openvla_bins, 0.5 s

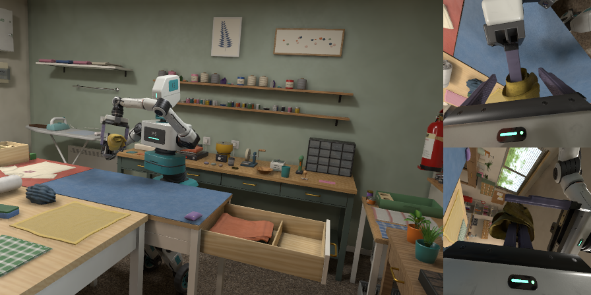R -619 -45 1820, 50 -18 -85, 4 -97 23, 5. L -639 -18 1850, -7 98 -17, 86 15 48, 118. Base. Camera 724, 8 -98 -17

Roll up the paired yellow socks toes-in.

128 128 128 128 128 128 13 132 128 127 128 128 128 236 128 128 128
